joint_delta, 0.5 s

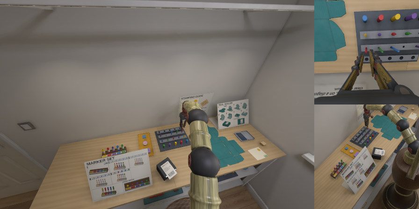R joints 29 58 14 50 1 57 -23, 727 -382 117, 0 1 -100, 12 99 1, 19. Torso joints 360. Base. Camera 63 155 1016, 75 -28 -60, -35 -94 0

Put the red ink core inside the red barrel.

R501513505496502483499488 B500500500
